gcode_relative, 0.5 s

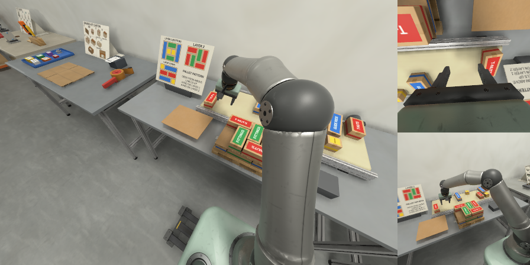R 581 361 103, 30 11 -95, -8 99 9, 68. Base. Camera -2 188 550, 55 32 -78, 50 -86 0

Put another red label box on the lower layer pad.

G91 G1 X37.6 Y93.6 Z-18.8 A-4.3 B-6.2 C0.6 S67.8
